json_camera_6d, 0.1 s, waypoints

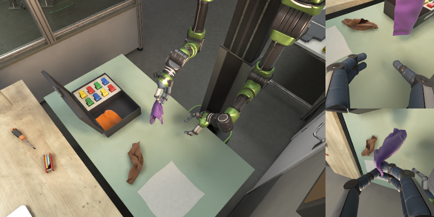R -11 -41 1118, -19 83 52, 66 -28 70, 0, tips 0 -6 144, 12 7 145, -12 7 145. L 142 104 1238, -75 40 53, -3 -82 58, 59, tips 0 39 145, 12 -38 147, -12 -37 147. Base. Camera 2084, 3 -55 -83
{"right": {"position": [-0.011, -0.041, 1.118], "rotation": [-0.727, -0.475, 0.496, 0.659, -0.280, 0.698], "gripper": 0.000, "thumb": [0.000, -0.006, 0.144], "index": [0.012, 0.007, 0.145], "middle": [-0.012, 0.007, 0.145]}, "left": {"position": [0.142, 0.104, 1.238], "rotation": [-0.660, -0.416, -0.626, -0.032, -0.817, 0.576], "gripper": 0.059, "thumb": [0.000, 0.039, 0.145], "index": [0.012, -0.038, 0.147], "middle": [-0.012, -0.037, 0.147]}, "base": [0.000, 0.000, 0.000]}

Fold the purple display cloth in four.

{"right": {"position": [-0.013, -0.040, 1.116], "rotation": [-0.750, -0.467, 0.468, 0.631, -0.295, 0.717], "gripper": 0.000, "thumb": [0.000, -0.006, 0.144], "index": [0.012, 0.005, 0.145], "middle": [-0.012, 0.008, 0.146]}, "left": {"position": [0.139, 0.102, 1.238], "rotation": [-0.649, -0.401, -0.646, -0.038, -0.832, 0.554], "gripper": 0.060, "thumb": [0.000, 0.039, 0.145], "index": [0.012, -0.038, 0.147], "middle": [-0.012, -0.038, 0.147]}, "base": [0.000, 0.000, -0.001]}
